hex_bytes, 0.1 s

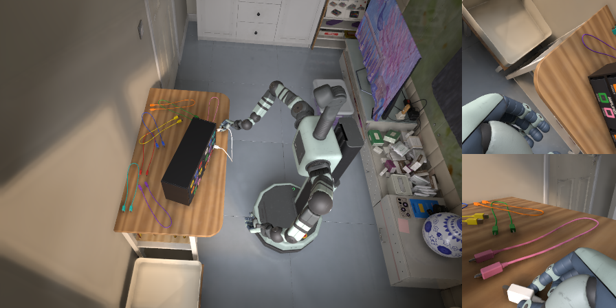R 22 1648 1283, -70 66 -26, -34 1 94, 2, tips 13 27 104, 15 47 105, 6 37 58, -8 34 52. L 169 1439 580, -36 19 91, 40 -86 33, 24, tips 12 -21 104, 18 -58 106, 3 -57 105, -10 -58 102. Base. Camera 1658, 5 83 55, 100 -5 0

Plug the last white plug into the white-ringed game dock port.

8368017CC800800800FFE8008008008008008008008007EF800800800800800800800800800B53800800800800800800800800800800800800800800800
